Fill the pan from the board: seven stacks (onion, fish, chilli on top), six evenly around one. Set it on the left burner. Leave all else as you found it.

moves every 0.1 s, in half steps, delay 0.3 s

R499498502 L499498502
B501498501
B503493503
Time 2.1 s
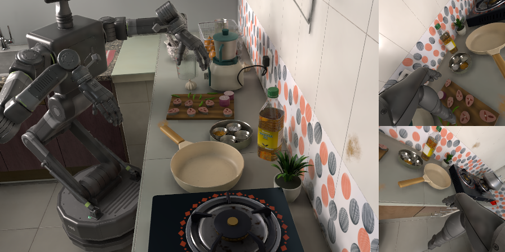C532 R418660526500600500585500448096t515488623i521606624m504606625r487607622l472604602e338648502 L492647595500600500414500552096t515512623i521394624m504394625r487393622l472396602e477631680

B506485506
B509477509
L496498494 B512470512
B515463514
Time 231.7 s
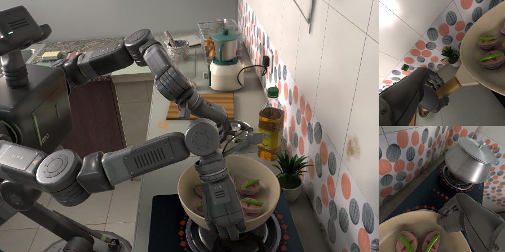C532 R518654389521595523511521403000t515540624i520552626m504552625r487548622l473549610e427622402 L509653471498599511401500489025t515473624i520434625m504433625r488433622l472437609e455605537

L500504500
R496500505
hold
hold
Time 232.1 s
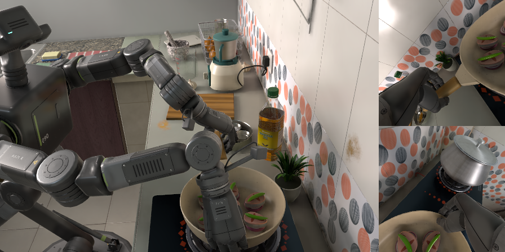C532 R518657382522595522507520402000t515540624i520552626m504552625r487548622l473549610e427623402 L512655464498599511400499493025t515473624i520434625m504433625r488433622l472437609e455610530

hold
R496498505 L497498503
R496502507 L497500503
R495504509 L496502505e504516495
R495504509t504531484m501489494 L496502505e505522497
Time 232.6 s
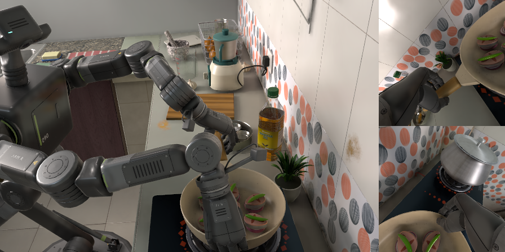C532 R518658381522595522507520402000t515540624i520552626m504552625r487548622l473549610e427623402 L512656464499599510400500493025t515473624i520434625m504433625r488433622l472437609e455611530

R496502507 L496502505
R496502507 L497502503
R496504507 L497504503
R495494503500500500500 L497494503500500500500
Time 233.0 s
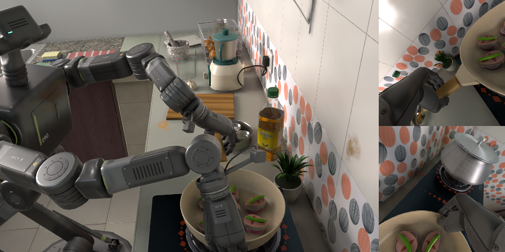C532 R518659382522595521507520402000t515540624i520552626m504552625r487548622l473549610e426624401 L512658464499599510400500493025t515473624i520434625m504433625r488433622l472437609e456613531

R496494505
R498494506
hold
hold
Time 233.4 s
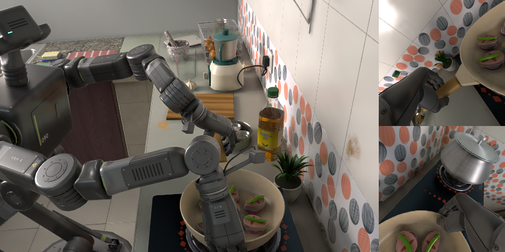C532 R517659382523595522508520402000t515540624i520552626m504551625r487548622l473549610e426624401 L512658464499599510400500493025t515473624i520434625m504433625r488433622l472437609e456614531

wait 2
R497496508 L496494505500498500500
R497496509
L496498505
R496500507 L496500505
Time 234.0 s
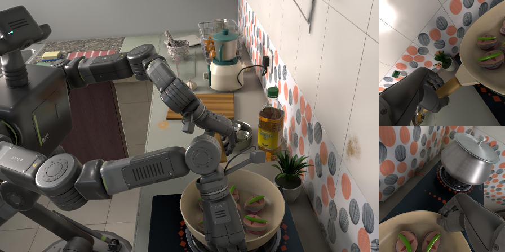C532 R518659382523595521508520402000t515540624i520552626m504551625r487548622l473549610e426624401 L512658464499599510400500493025t515473624i520434625m504433625r488434622l472437609e456614531

R496504507 L497504503
R496494505 L497494503
hold
hold
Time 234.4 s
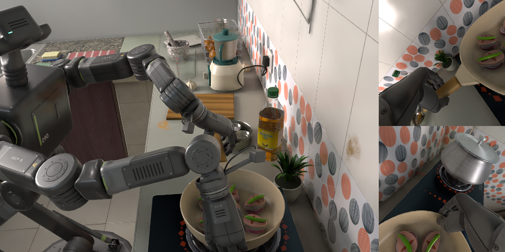C532 R518659382523595521508520402000t515540624i520552626m504551625r487548622l473549610e426624401 L512658464499599510400500493025t515473624i520434625m504433625r488434622l472437609e456614531

hold
hold
hold
R496494507 Lt507465486i500519494m500511496r500507497
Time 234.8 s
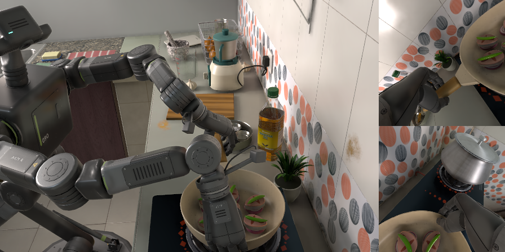C532 R518659382522595521508520402000t515540624i520552626m504551625r487548622l473549610e426624401 L512658464499599511400500493025t515473624i520434625m504433625r488434622l472437609e456614531

L499494504
R497496508 L499496504
R497500508 L497500503
R497502508 L497502503
R495494503500500500500 L497494503500500500500
R496492505
hold
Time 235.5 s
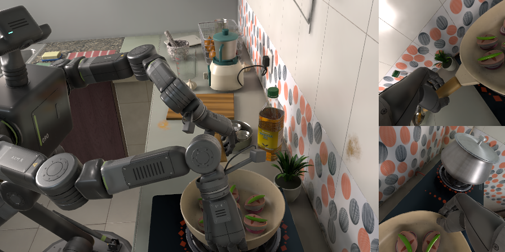C532 R518659382523595521508520402000t515540624i520552626m504551625r487548622l473549610e426624401 L512658464499599510400500493025t516474624i521434625m504434625r487434621l472437609e456614532

hold
hold
hold
R497496508502502501500 L497496503
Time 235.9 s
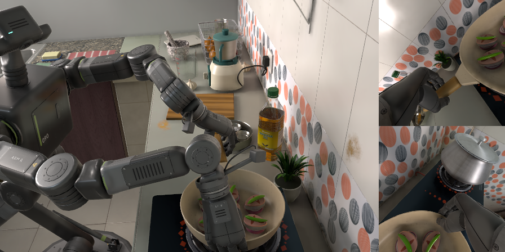C532 R518659382523595521508520402000t515540624i520552626m504551625r487548622l473549610e426624401 L512658464499599511400500494025t516474624i521434625m504434625r487434621l472437609e456614532

R497498508 L497498503
hold
R496498507
L497496503500498500500
hold
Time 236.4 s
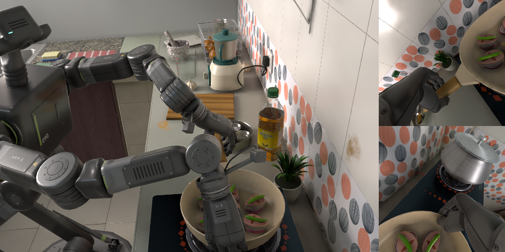C532 R518659382523595522507521402000t515540624i520552626m504551625r487548622l473549610e426624401 L512658464499599510400500494025t516474624i521434625m504434625r487434621l472437609e456614532

R497500508t503524490i499484493m501492496r501494497 L497500501t504473491i499514496m500508497r501504499
Rt501508497i500495498m500497499r500498499 Lt501490498i500505499m500503499r500501500
R497500508t500499500i501500500m500501500r500501500 L497502503t500501500i500499500m500499500r500499500l500499500
Rt500499500i501501500m500501500r500501500l500502500 Lt501501500i500499500m500499500r500499500l500498500
Rt500498500i500501500m500501500r500501499l500503500 Lt501501500i500498500m500498500r500498500l500497500
Rt500498500i499501500m500502500r500502499l500504500 Lt501501500i500498500m500498500r500497500l500497500
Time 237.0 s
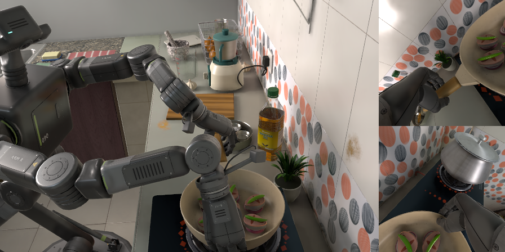C532 R518659382523595522507521402000t515540624i519553626m504552626r487549622l473549610e426624401 L512658464499599510400500493026t515474624i521434626m503433625r487433622l472437609e456614531

Rt500495500i499506499m500506499r500506500l500506500 Lt501505500i500494500m500494500r500495500l500493500
R497500503t500489500i500515499m500512499r501517500l500513500 Lt500510500i500490500m500490500r500490500l501484500
Rt500485500i500518498m501517499l499515500 Lt500513500i500486500m501486500r500487500l499479499
Rt500488500i501512499r501515499l500515500 Lt499510500i500490500m501490500r500489500l501486499
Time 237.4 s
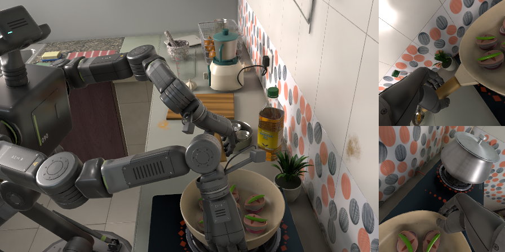C532 R518659383523595522507521402003t515538624i520556627m503555626r486552622l473552610e427624402 L512658464499599510400500493031t515476625i521431626m503431625r487431622l472435609e456614531

Ri501504500m500506500l500511500
Rr500504500 Ll501500500
hold
Ri500499500
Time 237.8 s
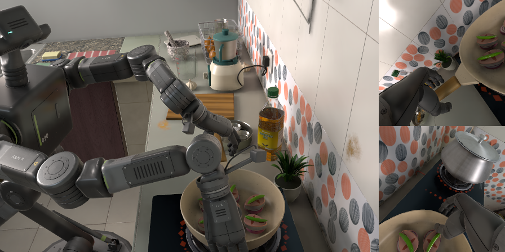C532 R518659383523595522507521402033t515524624i520573625m504571625r487569622l472568610e427624402 L512659464499599511400500493057t515489625i521417626m504417626r487418622l472414609e456614531

Lt500499500
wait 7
R497492503 L497492501
R497464503 L497464503
R491432501 L492432504
R470414494 L472416509
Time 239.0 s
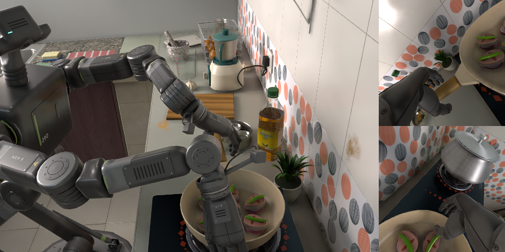C532 R518659383522595522507521402036t515521624i521572625m504572625r487573622l472574610e427624402 L512659464499599511400500493059t515490625i521416626m504416625r487415622l473414609e456614531

R448418487 L448420516
R424436476 L423436523e496460537
R410458474 L408456524e496462543
R403466469 L402466528e496466543
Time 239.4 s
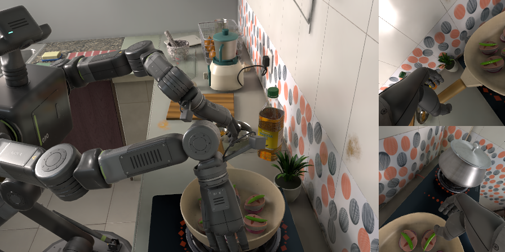C532 R516649382522595522507521402036t515521624i521572625m504572625r487573622l472574610e426619402 L510648465499599510400500493059t515490625i521416626m504416625r487415622l473414609e455609532

R406470473 L404470527e490460537
R417472476 L418474525e482450528
R434478482 L434482522e478450520
R463486492 L462488513e484468509
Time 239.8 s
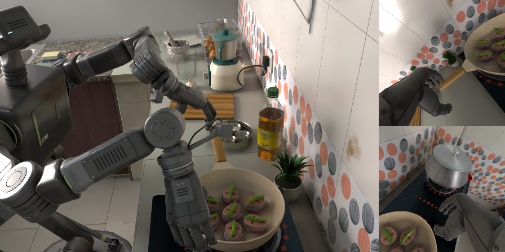C532 R499639376523595522507521402036t515521624i521572625m504572625r487573622l472574610e413618385 L493638469500599510400500493059t515490625i521416626m504416625r487415622l473414609e454601541

L487496506
hold
hold
hold
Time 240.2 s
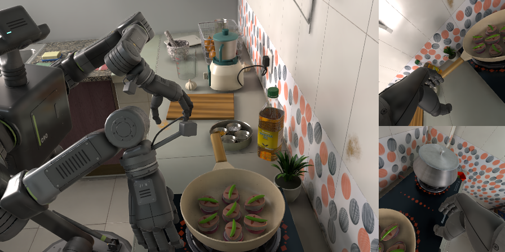C532 R486634372523595522507521402036t515521624i521572625m504572625r487573622l472574610e402619377 L479634473500599510400500493059t515490625i521416626m504416625r487415622l473414609e451592546

hold
R497496503 L494496504
R496496505
L498498506
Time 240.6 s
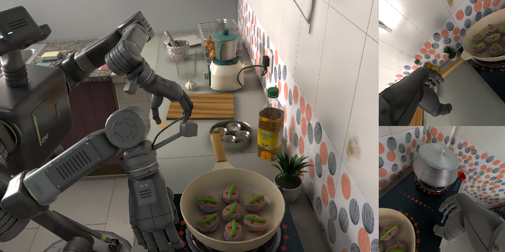C532 R486635372522595522507521402036t515521624i521572625m504572625r487573622l472574610e402619377 L479634473499599510400500493059t515490625i521416626m504416625r487415622l473414609e450592546

hold
hold
hold
hold
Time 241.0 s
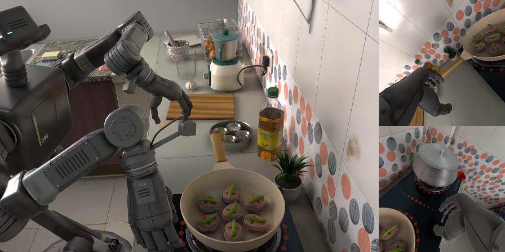C532 R485634372523595522507521402036t515521624i521572625m504572625r487573622l472574610e402619377 L479634473499599510400500493059t515490625i521416626m504416625r487415622l473414609e450592546

hold
hold
hold
hold
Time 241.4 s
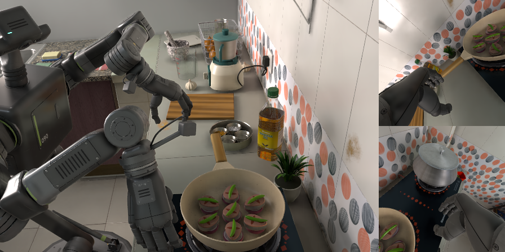C532 R485634372523595522507521402036t515521624i521572625m504572625r487573622l472574610e402619377 L479634474499599511400500493059t515490625i521416626m504416625r487415622l473414609e450592546

hold
hold
hold
hold
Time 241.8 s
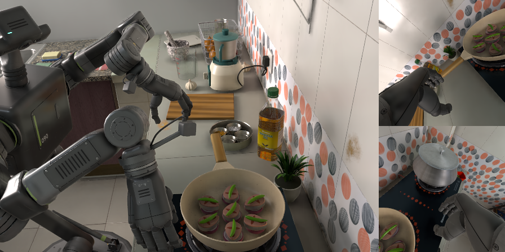C532 R485634372523595522507521402036t515521624i521572625m504572625r487573622l472574610e402619377 L479634474499599511400500493059t515490625i521416626m504416625r487415622l473414609e450592546

done
